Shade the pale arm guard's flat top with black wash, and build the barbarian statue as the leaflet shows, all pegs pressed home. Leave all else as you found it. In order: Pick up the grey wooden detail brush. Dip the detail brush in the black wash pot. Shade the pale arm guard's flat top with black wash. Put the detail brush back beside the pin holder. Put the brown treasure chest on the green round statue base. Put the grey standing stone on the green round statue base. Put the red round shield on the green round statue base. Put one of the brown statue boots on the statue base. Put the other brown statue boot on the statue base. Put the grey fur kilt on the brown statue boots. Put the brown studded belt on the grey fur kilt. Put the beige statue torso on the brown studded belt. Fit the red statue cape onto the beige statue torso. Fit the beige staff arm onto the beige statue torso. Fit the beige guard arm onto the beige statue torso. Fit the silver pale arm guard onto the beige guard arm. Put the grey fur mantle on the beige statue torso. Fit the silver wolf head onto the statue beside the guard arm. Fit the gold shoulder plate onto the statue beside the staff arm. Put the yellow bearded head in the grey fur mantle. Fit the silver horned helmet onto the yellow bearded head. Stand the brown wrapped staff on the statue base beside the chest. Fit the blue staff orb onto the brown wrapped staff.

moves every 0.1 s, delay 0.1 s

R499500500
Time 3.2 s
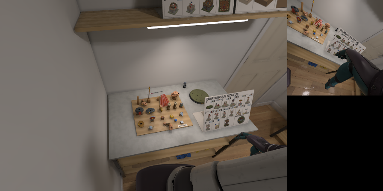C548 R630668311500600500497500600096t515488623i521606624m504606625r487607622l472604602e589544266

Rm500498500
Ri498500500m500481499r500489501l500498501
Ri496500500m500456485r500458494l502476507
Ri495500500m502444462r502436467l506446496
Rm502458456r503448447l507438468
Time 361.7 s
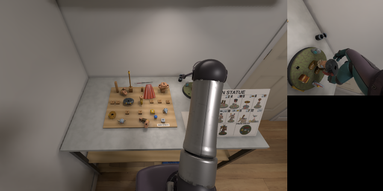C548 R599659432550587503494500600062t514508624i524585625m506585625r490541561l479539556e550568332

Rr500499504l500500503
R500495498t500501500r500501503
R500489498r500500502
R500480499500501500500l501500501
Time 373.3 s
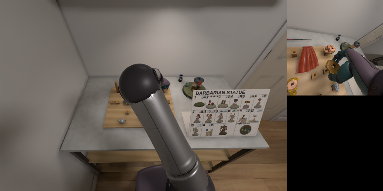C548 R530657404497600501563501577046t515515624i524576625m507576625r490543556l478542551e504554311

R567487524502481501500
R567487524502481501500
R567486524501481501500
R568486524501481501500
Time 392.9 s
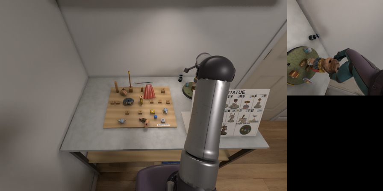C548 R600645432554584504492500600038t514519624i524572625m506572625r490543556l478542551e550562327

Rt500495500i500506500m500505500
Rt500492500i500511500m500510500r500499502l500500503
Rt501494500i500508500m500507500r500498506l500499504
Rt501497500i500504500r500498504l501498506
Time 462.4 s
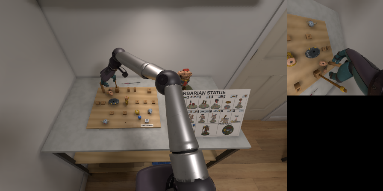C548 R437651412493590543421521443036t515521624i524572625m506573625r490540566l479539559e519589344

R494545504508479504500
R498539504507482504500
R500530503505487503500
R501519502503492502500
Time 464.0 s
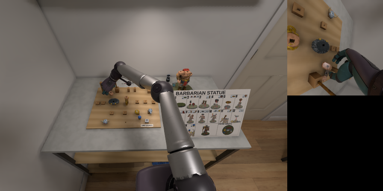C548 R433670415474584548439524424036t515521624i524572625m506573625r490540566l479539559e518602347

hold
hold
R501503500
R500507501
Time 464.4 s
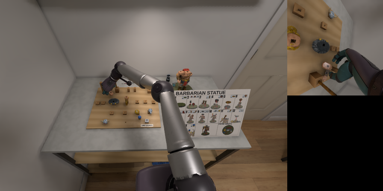C548 R433671415474584548439524424036t515521624i524572625m506573625r490540566l479539559e518602347

R499514502
R498517503
R499516503
R499514502500500501500
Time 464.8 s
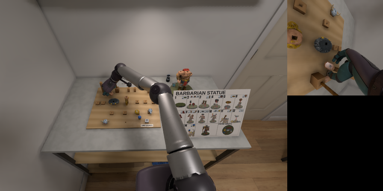C548 R432676416474584548439524424036t515521624i524572625m506573625r490540566l479539559e515607347

R500509501
R500506500
hold
hold
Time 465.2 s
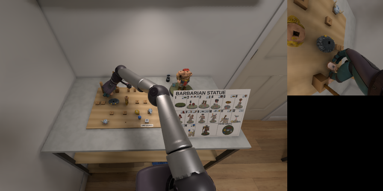C549 R435680414474584548438523426036t515521624i524572625m506573625r490540566l479539559e516611343

hold
Rt500505500i500495500m500496500
hold
Ri500494500m500496500
Rt500504500i500494500m500496500
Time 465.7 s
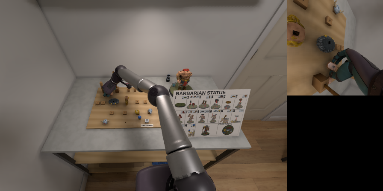C548 R432679416473584548439523424027t515525624i524567626m506568625r490540566l479539559e514609347

Ri500494500m500496500
Rt500499500i499500500m500496501
Rm500496500
Rt500499500m500495500
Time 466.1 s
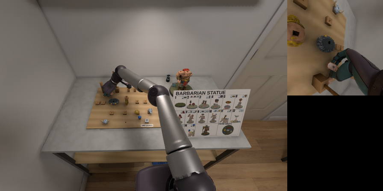C548 R432679416473584548439523424026t515524624i523566626m506564625r490540566l479539559e514609347

Rm500495500
Rt500507499i500496499m500498499
R501498499t501516497i500492498m500496498r500500497l500501498
R501495499t501521494i499490497m500494496l501500497
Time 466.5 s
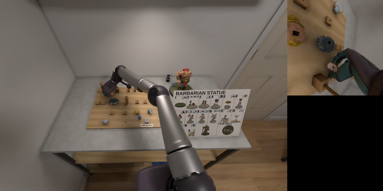C548 R432678417473584548439523424022t515527624i524565625m506563625r490540565l479539558e514609347

R501491499i499490497m500492496r500500497l501501497
R501485499t502518495i498488497m500490496r500500497l501501498
R501480499t502518495m499489496r500500497l500500498
R501475499r500500497l500500498
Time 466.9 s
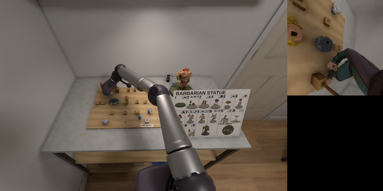C549 R435675414474584548438524425020t515528624i523564626m506562625r490540561l479540555e516608343

R501472499t502519494r500500497l500500498
R501474499t502520494i499488496l500501498
R502480498t502521494r500501497l500501498
R501486499m500490495l500501498
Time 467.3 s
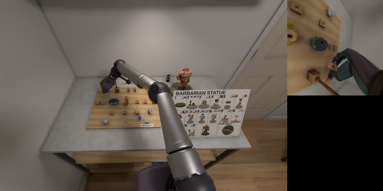C548 R432666417473584548439524424020t515528624i524564626m506562625r490540558l479541552e515603347

R501491499t503522493i498487496m500489495
R501495499r499501499l500501499
Rt503523493
hold
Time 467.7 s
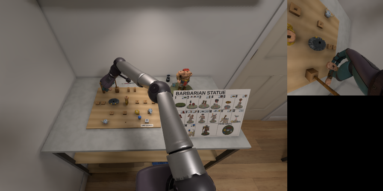C548 R432665417473584548439523424020t515528624i524564626m506561625r490541557l478542551e515602346

Rt503524492i497486495r500502499
hold
Ri498485495m499488495
R501496498
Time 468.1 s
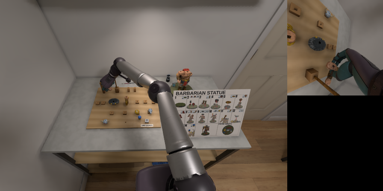C548 R432665417473584548439523424019t515528624i524564626m506561625r490543556l478542551e515602346

R501490498
R501482498e500496499
R502474499e499493498
R502472495e503487498
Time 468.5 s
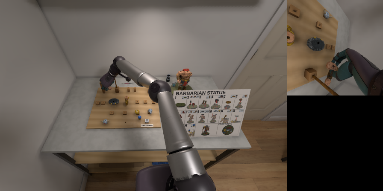C549 R435662414474584548438523425019t515528624i524564626m505561625r490543556l478542551e517601342

R502475487e512481498
R502483474
R502490460
R502495449
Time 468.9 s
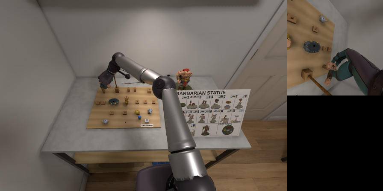C549 R435655407474584548437524426019t515528624i524564626m505561625r490543556l478542551e524593341

R502498444
R503499449
R503500460
R503499473
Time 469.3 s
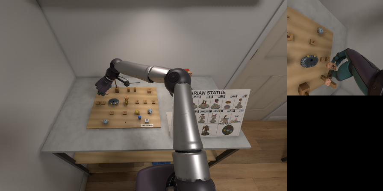C548 R433654392473584548439524425019t515528624i524564626m505561625r490543556l478542551e531580342

R502499483
R501499491
R501499495
hold
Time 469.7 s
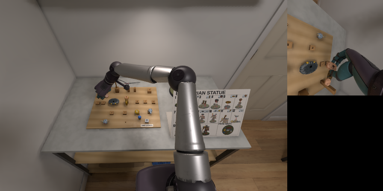C548 R433654389473584548439524425019t515528624i524564626m505561625r490543556l478542551e533578341

hold
B500499500
B500490500
B500476500
R504498499 B500466500
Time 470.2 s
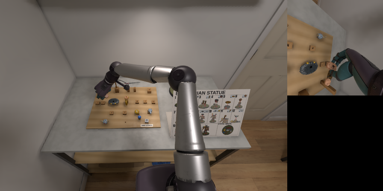C548 R437654389474584548439524424019t515528624i524564626m505561625r490543556l478542551e537578342

B500466499
Ri497484494 B500477499
hold
hold
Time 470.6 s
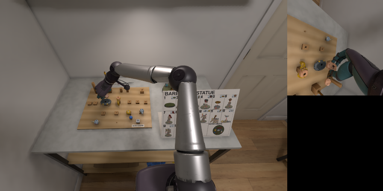C548 R435653391474584548438523425019t515528624i524564626m505561625r490543556l478542551e533578341

hold
hold
hold
hold
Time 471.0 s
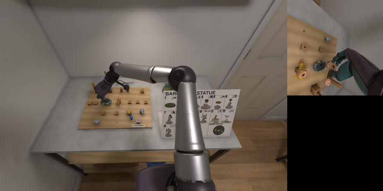C548 R434653390474584548438524425019t515528624i524563626m505561625r490543556l478542551e533578341

hold
hold
R505498500500502500500
R511496502499505499500
R521492505498509499500
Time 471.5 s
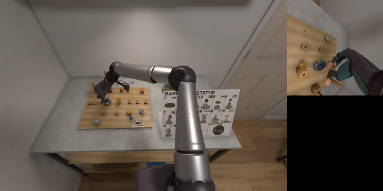C548 R434653391475584548437523426019t515528624i524563626m505561625r490543556l478542551e534577341

R530488508497513498500
R539485511495518497500
R544484513494521497500
R548483514494523497500
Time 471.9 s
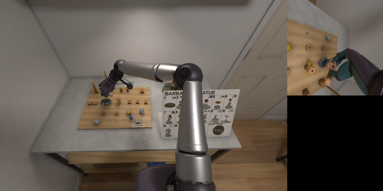C548 R445650394485586548427522436019t515528624i524563626m505561625r490543556l478542551e539571337

R549482515494523498500
R549482515494523498500
R549482515493523498500
R550483515493524499500
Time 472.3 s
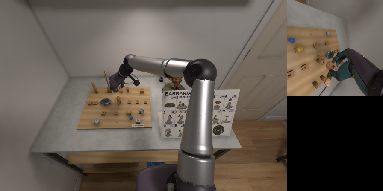C548 R461644399499590544413520456019t515528624i524563626m505561625r490543556l478542551e545564332

R550482516493524499500
R550482516493524500500
R550482516493523500500
R551482516493523501500
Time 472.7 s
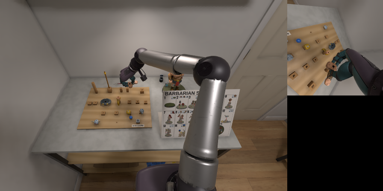C548 R481637403511593534404518481019t515528624i524563626m505561625r490543556l478542551e553557326

R551482516494523501500
R551482516494523501500
R550483515494523502500
R550483516494524502500
